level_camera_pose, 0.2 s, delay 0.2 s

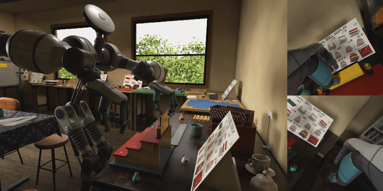R -97 205 611, 0 100 0, 94 0 -34, 19, tips 21 31 153, 22 86 155, 9 54 92. L 113 227 934, 8 100 -2, -95 8 31, 22, tips 21 -37 153, 30 -79 155, 6 -79 154. Base. Camera 496, 0 15 99, 100 -1 0
R476551403500600500594500466019t500500500i500500500m500500500 L528557484508600498405508531022t500500500i500500500m500500500 B500500500

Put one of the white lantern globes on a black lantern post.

Ri500499500 L528547484508600498405508531023
